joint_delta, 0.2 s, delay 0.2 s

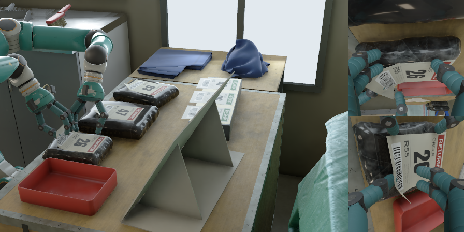R joints 128 58 -86 126 66 -79 93, 515 -51 82, 50 7 -86, 85 12 51, 28, tips 0 -22 145, 12 23 147, -12 23 147. L joints 99 58 -55 101 -86 69 62, 547 29 59, 6 -53 -85, 100 1 6, 71, tips 0 46 146, 12 -43 147, -12 -41 147. Torso joints 288. Base. Camera 1290 -990 713, -35 82 -45, 92 38 -3

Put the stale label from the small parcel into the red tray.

R500501501492502503492495t500499500i500495500m500495500 L494493488500486498505498t500494500i500500500m500493501 B500500500
